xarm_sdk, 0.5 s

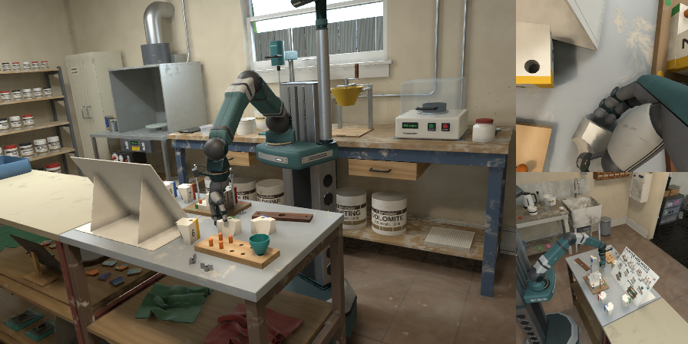R 586 334 862, 12 59 -80, -16 -78 -60, 47, tips 15 16 124, 24 78 125, 6 78 125. Base. Camera 1182 1421 1346, -55 -79 -26, -81 59 -8
arm.set_servo_cartesian([586.3, 334.3, 862.0, -143.1, 0.1, -11.6])
arm.set_gripper_position(420)
arm.move_thumb(15.0, 15.9, 123.7)
arm.move_index(24.1, 78.3, 125.1)
arm.move_middle(6.2, 78.5, 125.1)
base.move(0.0, 0.0, 0.0)

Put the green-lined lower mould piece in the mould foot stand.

arm.set_servo_cartesian([586.5, 334.6, 856.0, -143.0, 0.0, -11.7])
arm.set_gripper_position(334)
arm.move_thumb(15.0, 20.9, 123.7)
arm.move_index(24.1, 73.3, 125.1)
arm.move_middle(6.2, 73.5, 125.1)
